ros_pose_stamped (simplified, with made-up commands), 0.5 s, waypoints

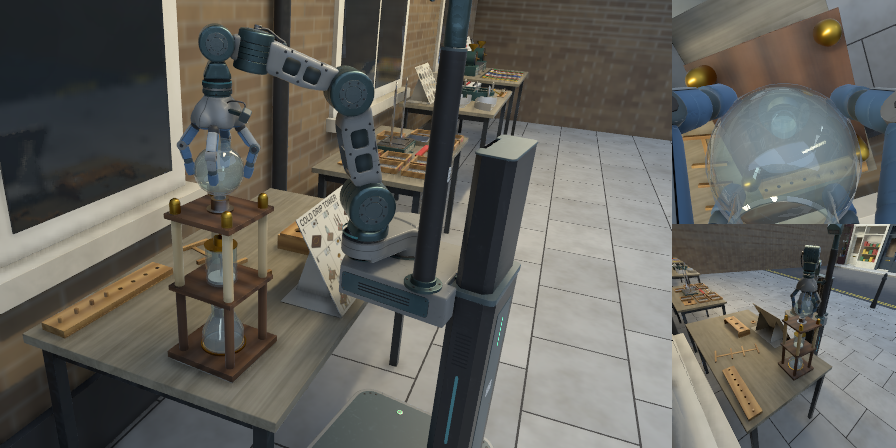R 348 395 470, 0 0 -100, 86 51 0, 100, tips 0 -59 157, 59 0 157, 0 60 158, -60 0 158. Base. Camera -442 1252 835, 46 -80 -39, -85 -52 6
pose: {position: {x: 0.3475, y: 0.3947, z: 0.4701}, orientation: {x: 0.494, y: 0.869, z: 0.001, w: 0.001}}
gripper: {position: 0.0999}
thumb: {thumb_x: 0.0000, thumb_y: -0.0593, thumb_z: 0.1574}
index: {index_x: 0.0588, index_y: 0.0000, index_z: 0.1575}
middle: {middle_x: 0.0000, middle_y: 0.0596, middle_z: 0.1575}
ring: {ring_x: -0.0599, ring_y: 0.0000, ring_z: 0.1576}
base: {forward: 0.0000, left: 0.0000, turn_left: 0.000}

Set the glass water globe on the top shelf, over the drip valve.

pose: {position: {x: 0.3474, y: 0.3945, z: 0.4574}, orientation: {x: 0.494, y: 0.869, z: 0.001, w: 0.001}}
gripper: {position: 0.0850}
thumb: {thumb_x: 0.0000, thumb_y: -0.0484, thumb_z: 0.1565}
index: {index_x: 0.0388, index_y: -0.0020, index_z: 0.1545}
middle: {middle_x: 0.0020, middle_y: 0.0416, middle_z: 0.1555}
ring: {ring_x: -0.0419, ring_y: -0.0020, ring_z: 0.1556}
base: {forward: 0.0001, left: 0.0000, turn_left: -0.001}
